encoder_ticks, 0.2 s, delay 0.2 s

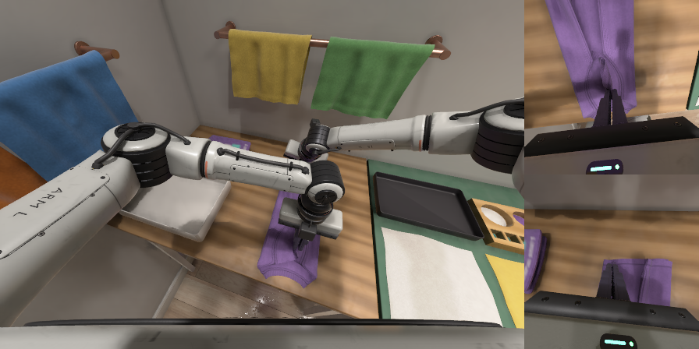R joints 90 24 -119 81 -113 46 93, 624 -129 816, 46 6 -89, -29 -93 -22, 3. L joints 81 -6 -100 89 85 -81 -101, 315 -102 831, -8 2 -100, -29 -96 0, 4. Torso joints 370. Base. Head 0 50. Camera 147 0 1334, 64 0 -77, 0 -100 0
3077,2323,693,2973,759,2571,3107,3,2964,1979,908,3063,3019,1122,901,4,370,0,0,2048,2049,2616

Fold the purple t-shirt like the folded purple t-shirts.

3067,2337,694,2977,749,2550,3110,0,2942,1957,890,3037,2997,1138,904,3,370,0,0,2048,2049,2616
